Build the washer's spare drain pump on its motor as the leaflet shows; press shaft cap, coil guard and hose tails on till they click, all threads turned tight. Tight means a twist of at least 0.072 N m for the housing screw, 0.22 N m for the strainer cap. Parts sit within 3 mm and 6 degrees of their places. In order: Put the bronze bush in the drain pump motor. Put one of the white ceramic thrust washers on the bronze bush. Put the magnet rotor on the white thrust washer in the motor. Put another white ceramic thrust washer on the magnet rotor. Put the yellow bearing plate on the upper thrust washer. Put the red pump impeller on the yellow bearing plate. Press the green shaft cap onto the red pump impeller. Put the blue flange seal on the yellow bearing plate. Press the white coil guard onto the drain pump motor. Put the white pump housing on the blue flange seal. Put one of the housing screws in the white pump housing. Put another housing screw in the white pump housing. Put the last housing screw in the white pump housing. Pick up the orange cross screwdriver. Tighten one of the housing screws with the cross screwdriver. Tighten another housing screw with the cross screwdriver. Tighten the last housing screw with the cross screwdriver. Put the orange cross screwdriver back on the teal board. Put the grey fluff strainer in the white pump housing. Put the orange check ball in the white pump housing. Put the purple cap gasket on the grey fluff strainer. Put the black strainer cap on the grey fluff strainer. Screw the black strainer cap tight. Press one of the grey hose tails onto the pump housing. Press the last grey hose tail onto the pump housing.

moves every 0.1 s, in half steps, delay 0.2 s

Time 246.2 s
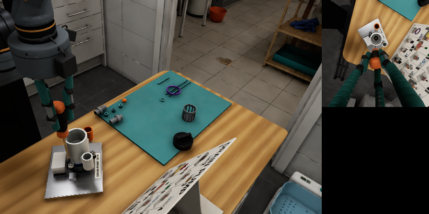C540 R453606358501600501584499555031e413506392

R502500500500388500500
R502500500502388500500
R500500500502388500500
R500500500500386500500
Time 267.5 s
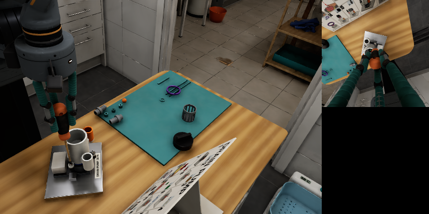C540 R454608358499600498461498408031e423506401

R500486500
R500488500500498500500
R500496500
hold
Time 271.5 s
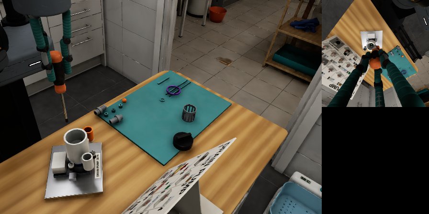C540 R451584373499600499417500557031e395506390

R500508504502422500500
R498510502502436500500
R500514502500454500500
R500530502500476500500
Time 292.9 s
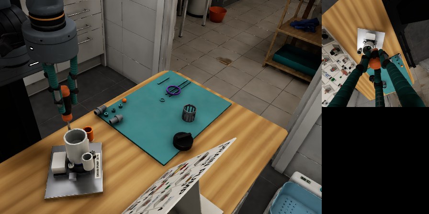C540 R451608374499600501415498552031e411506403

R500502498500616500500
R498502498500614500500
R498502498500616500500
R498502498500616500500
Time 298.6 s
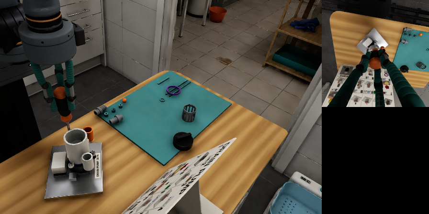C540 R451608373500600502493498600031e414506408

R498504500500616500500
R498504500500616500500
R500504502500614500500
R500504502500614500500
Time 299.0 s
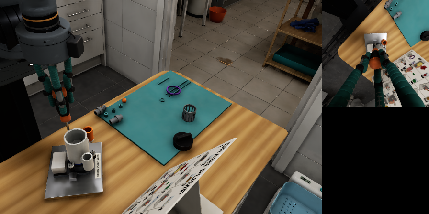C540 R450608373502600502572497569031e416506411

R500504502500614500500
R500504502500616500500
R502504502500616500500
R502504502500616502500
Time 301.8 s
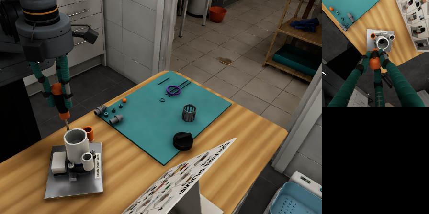C540 R450606374502600499589498455031e419506418

R502500498500386500500
R502498498500388500500
R502498498500388500500
R502500498500386500500
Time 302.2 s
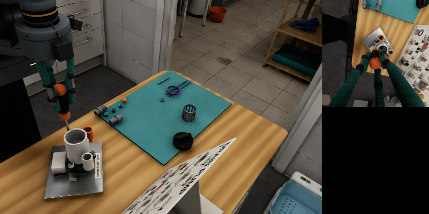C540 R450606373502600501592498539031e417506415

R502502500500386500500
R504500500502386500500
R504500500502388500500
R502500502500388498500
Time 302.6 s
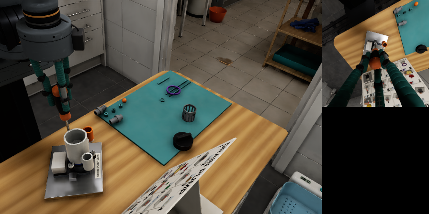C540 R451606373500600501529499596031e415506411

R502500502500388498500e488500490
R502498502500386500500
R502500502498394500500
R502508502500436500500
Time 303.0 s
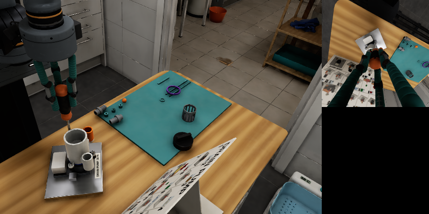C540 R451606373499600502446498584031e412506406

R500514500500486500500
R498512500500544500500
R498504498500592500500
R498502498500612500500
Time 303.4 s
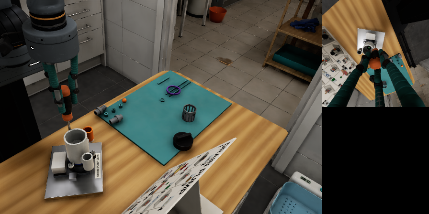C540 R452608373498600501413498549031e411506404

R498502498502614500500
R498502498500614500500
R498504500500616500500
R498504500500616500500
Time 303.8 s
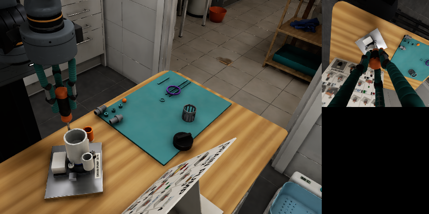C540 R451608373500600502471498596031e414506407

R498504500500614500500
R498504500500614500500
R498502500500614500500
R498502500500614500500
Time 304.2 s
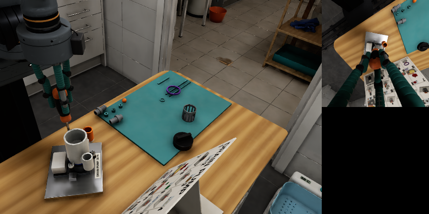C540 R450608373501600502555498584031e416506411

R500502502500616500500
R500502502500616500500
R500504502498614500500
R502504502498614500500
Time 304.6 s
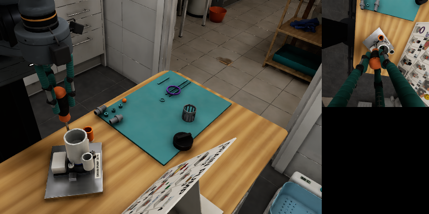C540 R450608374502600501599498512031e418506414

R502504502500616500500
R502504500500616500500
R502504500500614502500
R502504500500614502500
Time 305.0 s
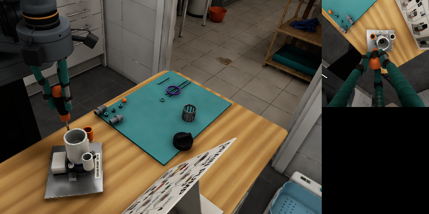C540 R450608374502600499573498432031e420506418

R502504500500614500500
R502504500500614500500
R504504500500608502500
R502504500500566502500
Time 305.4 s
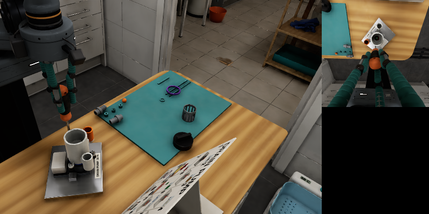C540 R450608375501600499495499400031e422506419

R500504500500524500500
hold
hold
R500494500
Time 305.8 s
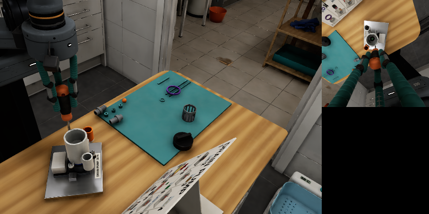C540 R451608375500600499447499415031e423506419

R500488500500492502500
R500488500498452500500
R498494500498408500500
R496500500500390500500
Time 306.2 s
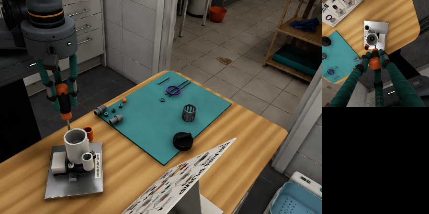C540 R451607375499600499449498414031e423506420

R496500498500388500500
R496500498500386500500
R498500498500386500500e498500496
R498500498500388500500
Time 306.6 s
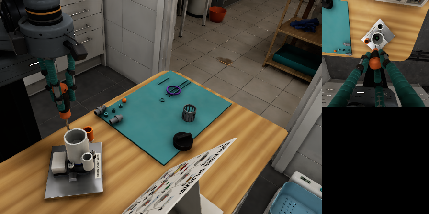C540 R450607375501600498523498403031e420506420

R500500498500388500500
R500500496500386500500
R500500496500386500500
R500498498500388500500
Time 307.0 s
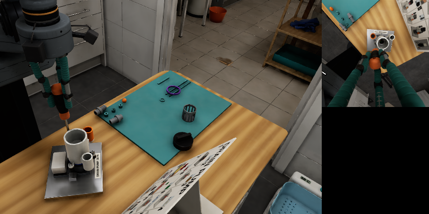C540 R450607374502600499589498455031e419506418

R500498498500388500500
R502500496500386500500
R504500496500386500500
R504500498500386500500
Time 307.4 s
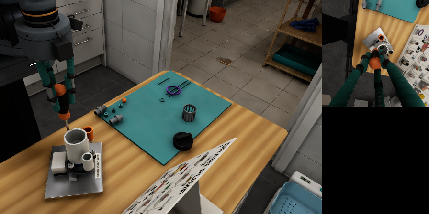C540 R450606373502600501592498539031e417506415

R502500500500386498500
R502500502502388498500
R502500502500388500500
R504500500500388500500e494498484
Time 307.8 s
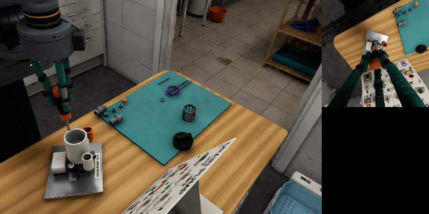C540 R451606373501600501529499596031e415506411

R504500502500386500500
R502500504500386500500
R500500502500394500500
R500508500500436500500
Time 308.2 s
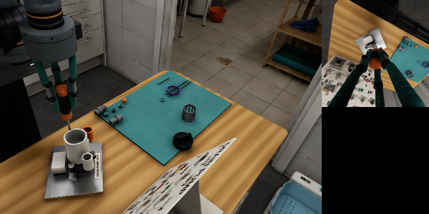C540 R452606373499600502446498584031e413506407

R500514500
R500510502500498498500
R500504502
R500502500500500500500
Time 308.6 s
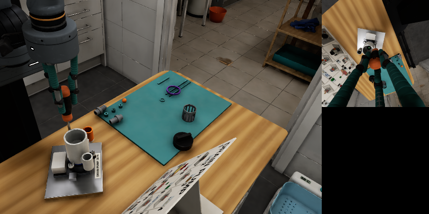C540 R452608373498600501412498547031e412506403

R502502500
hold
R500502500500508500500
R500502498500546500500
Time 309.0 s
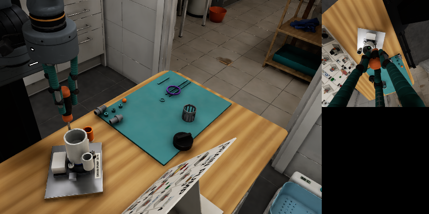C540 R452608374498600501412498547031e411506404

R500504498502588500500
R500504498500606500500
R498502498500610500500
R498502498500610500500
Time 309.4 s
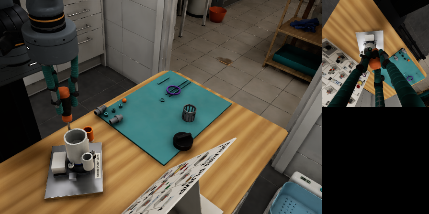C540 R451608373499600502432498574031e413506405

R498504498500610500500
R498504500500610500500e514500524
R498504500500610500500
R498504500500608500500
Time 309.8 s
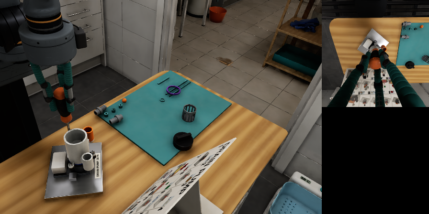C540 R451608373500600502509498600031e415506408

R498504500500608500500
R498504500500610500500
R500502502500610500500
R500502502498610500500
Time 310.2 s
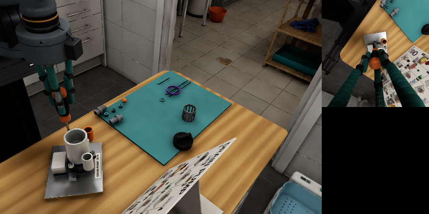C540 R450608373502600502579497561031e417506412

R500504502498606500500
R500504502498586500500
R500502500500562500500
R500502498500540500500
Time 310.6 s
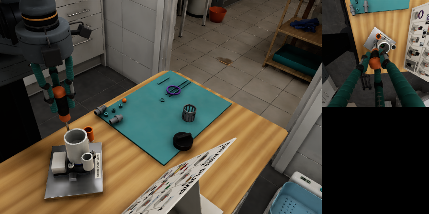C540 R450608374502600500599498484031e419506416

R500502498500526500500
R500504500498520500500
R502504500498518500500
R502504500498518500500
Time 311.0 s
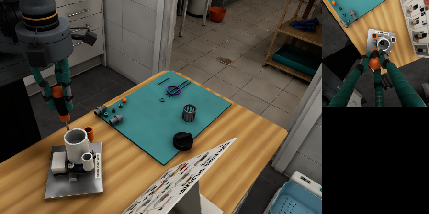C540 R450608374503600500588498453031e420506417

R500504498500520500500
R500504498500520500500
R500504498498520500500
R502504500498518502500
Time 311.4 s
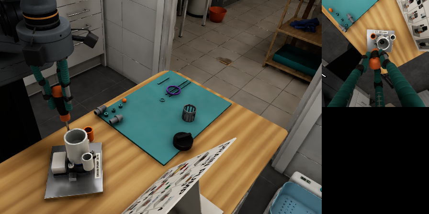C540 R450608374502600500581498442031e420506418

R500500500500502500500
hold
hold
hold
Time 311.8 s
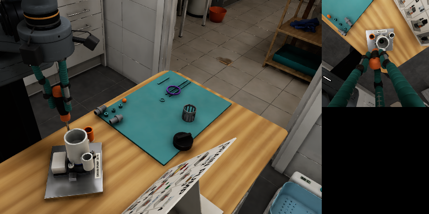C540 R450608374502600499576498435031e420506418

hold
R502500500500498500500
R502500498500492502500
R502500498500490502500
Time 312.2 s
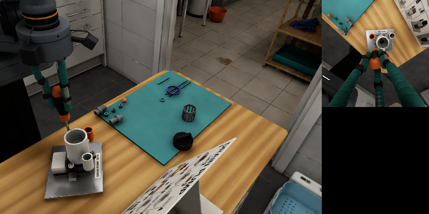C540 R450608374502600499577498436031e420506418

R502492498498492500500
R500486500
R498488500
hold
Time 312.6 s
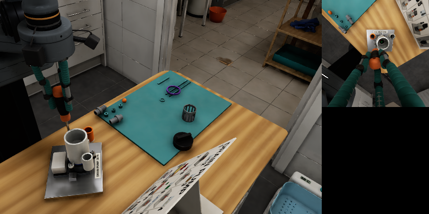C540 R450608374502600499580498440031e420506418

hold
hold
R500480500
R500460500
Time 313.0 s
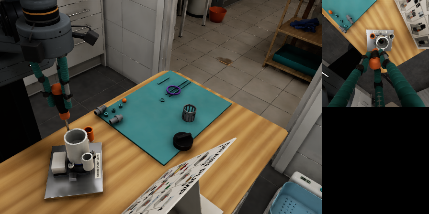C540 R450606374502600499580498441031e419506419

R500442500
R500432500
R500434500
R502446500502496502500
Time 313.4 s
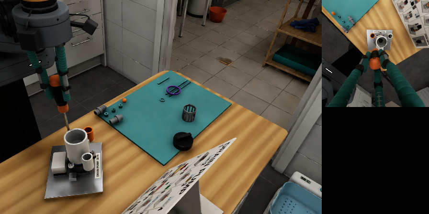C540 R450598374502600498580497440031e417506421

R504464500502482502500e508498500
R506478498500464502500e510498498
R516486496500442502500
R526490490500422502500
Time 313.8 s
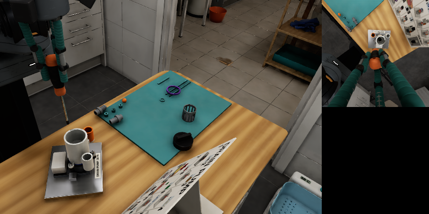C540 R450586374502600499584498445031e416506423

R530494486500414502500
R534496488502412500500
R534498490502410500500
R534500488500408498500
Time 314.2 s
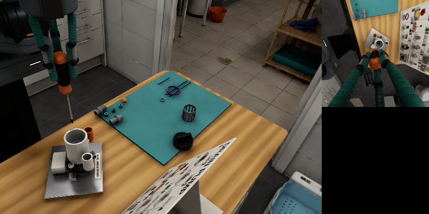C540 R455584372500600499600500496031e418506418

R534502488502408498500
R532502488502412498500
R528508490502422498500
R522512494502432496500
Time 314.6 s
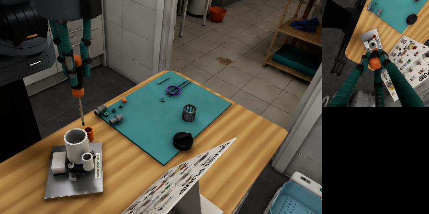C540 R463584370499600501579500562031e422506410

R512514496500450496500
R504520498500468498500
R500534500
R500550500500496500500
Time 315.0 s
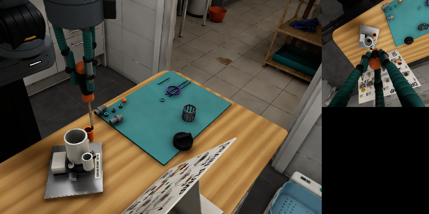C540 R468586368500600502538498592031e424506405

R500558500
R500556500
R500544500
R500530502
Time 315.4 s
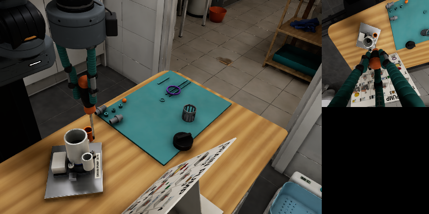C540 R468597368500600502531498595031e426506404

R498514502
R500504500
R500502500
hold
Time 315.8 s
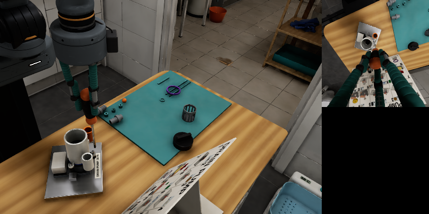C540 R468604368500600502532498595031e428507403

hold
R500498500
hold
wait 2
R498500500
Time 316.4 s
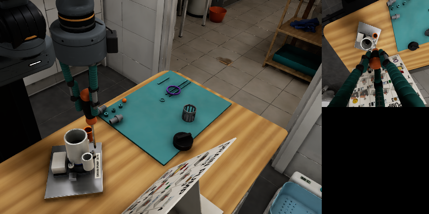C540 R468604368500600502532498595031e428507403

R494504500
R492506500
R494506502
R494506502e504502508
R496506502
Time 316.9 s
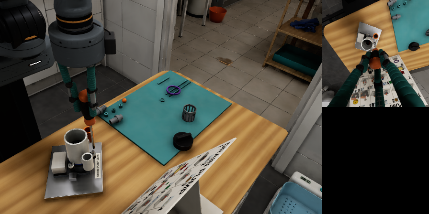C540 R467605368500600502532498595031e427507403

R498506500
R498506500
R500506500
R500500500
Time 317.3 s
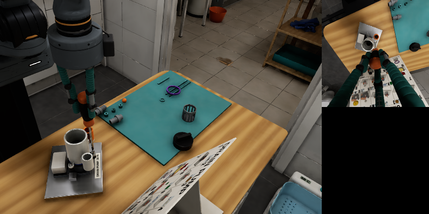C540 R466607368500600502531498595031e428507404

hold
hold
hold
hold
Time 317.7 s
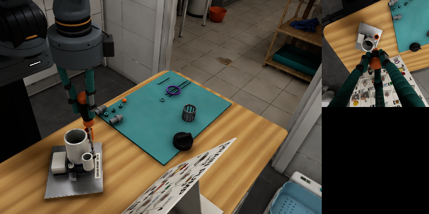C540 R466607368500600502531498595031e428507404

hold
R500502500
R500504500500508500500
R500504500500544500500
R498504500500584500500
R498504500500602500500
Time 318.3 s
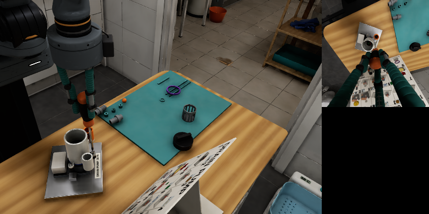C540 R466607368500600502534498594031e428507404

R498504502500604502500
R498504502500604502500
R496504502500606502500
R496504504500606502500
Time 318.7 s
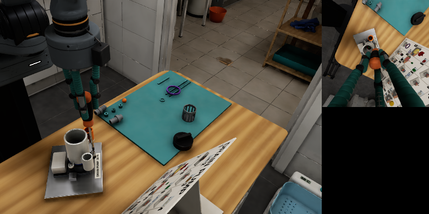C540 R466607369502600501587497550031e428507406

R496504504500604502500
R498504504500606502500
R500504504502606502500
R500504502502604502500
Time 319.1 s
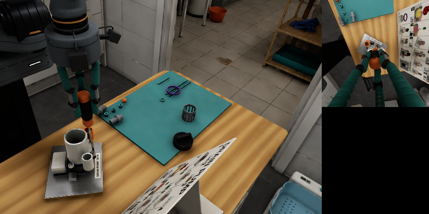C540 R465607369503600499596497473031e429507410

R502502504502604502500
R502502504502604500500
R502502504502604500500
R502500502502606502500
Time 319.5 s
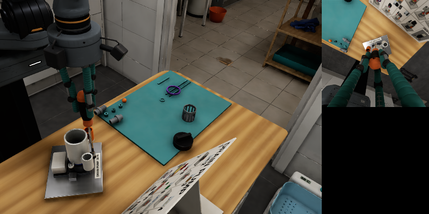C540 R466607370501600498547498412031e430508412

R502500502502598502500
R500502502502560500500
hold
R498502502502502502500
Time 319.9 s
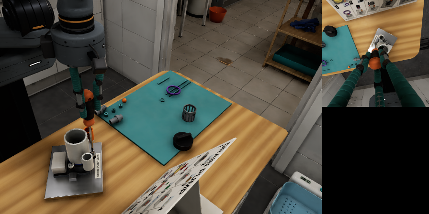C540 R466607370500600498471498404031e432509413

hold
hold
R500502500502506502500
R500502498502512502500
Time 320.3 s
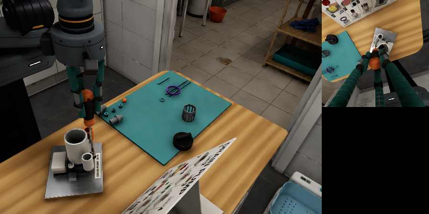C540 R466607370500600497463497407031e432509413

R500502496502510502500
R500502498
hold
hold
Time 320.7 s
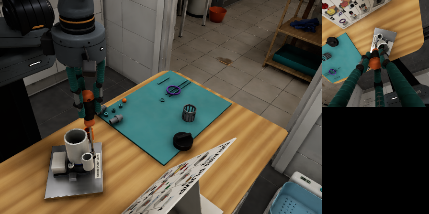C540 R467607369499600498457498410031e432509412

R500494500
R500488498500492500500
R500488498500452500500
R498494500500410500500
